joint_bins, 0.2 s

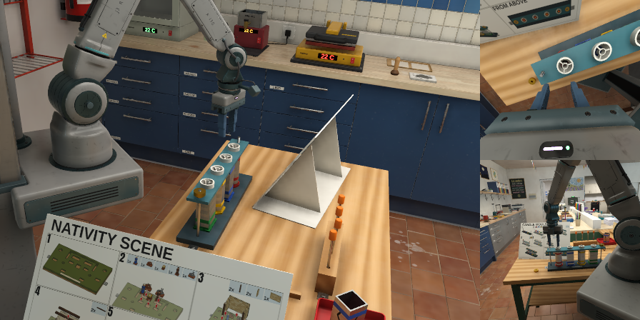R joints -5 22 -12 122 8 36 54, 474 -41 181, 1 0 -100, -92 -40 0, 42. Torso joints 575. Base. Camera -243 -1072 714, 54 71 -45, 82 -57 8

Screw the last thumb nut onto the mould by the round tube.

132 138 149 109 114 136 72 98 128 128 128 128
